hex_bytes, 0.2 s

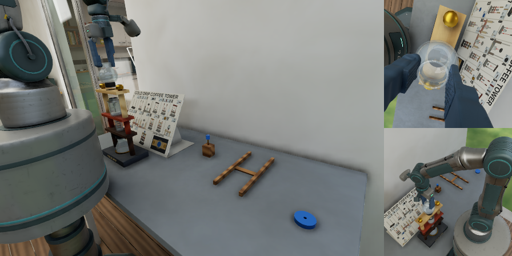R -342 1 857, 2 100 1, 65 -2 76, 41. Base. Camera 423, -3 34 94, 100 7 0

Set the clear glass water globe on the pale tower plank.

80B7F883B7ED7FD8009CC800800800
